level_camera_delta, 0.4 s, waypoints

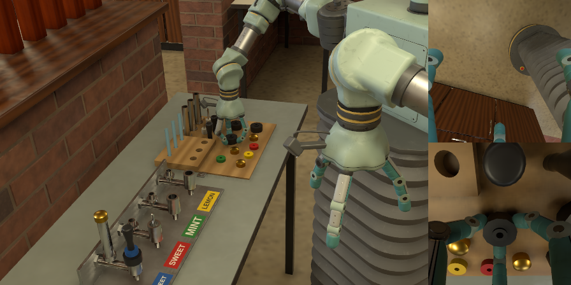R 3 834 1433, 0 100 0, 77 0 64, 35, tips 0 -26 146, 23 13 146, -21 12 146. L 178 496 622, 0 100 0, -50 0 87, 142, tips 0 82 147, 71 -41 147, -71 -41 147. Base. Camera 849, -3 51 86, 100 6 0

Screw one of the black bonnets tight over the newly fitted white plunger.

R487469470500493500485t500525488i469483481m531482479 L500500500500500500500 B500500500
